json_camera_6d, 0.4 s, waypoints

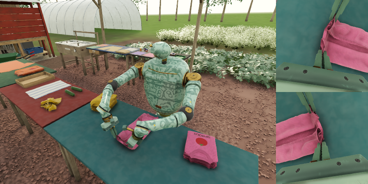R -155 301 992, 35 92 20, -66 39 -64, 3. L -50 338 920, -35 68 64, 51 -43 74, 4. Base. Camera 786, -2 -88 -48
{"right": {"position": [-0.155, 0.301, 0.992], "rotation": [0.664, -0.090, -0.743, -0.664, 0.387, -0.640], "gripper": 0.003}, "left": {"position": [-0.050, 0.338, 0.920], "rotation": [-0.782, -0.592, 0.198, 0.514, -0.431, 0.742], "gripper": 0.004}, "base": [0.000, 0.000, 0.000]}

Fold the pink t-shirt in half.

{"right": {"position": [-0.141, 0.265, 0.994], "rotation": [0.687, -0.107, -0.719, -0.642, 0.376, -0.669], "gripper": 0.003}, "left": {"position": [-0.035, 0.302, 0.924], "rotation": [-0.762, -0.606, 0.228, 0.540, -0.401, 0.740], "gripper": 0.000}, "base": [0.000, 0.000, -0.001]}
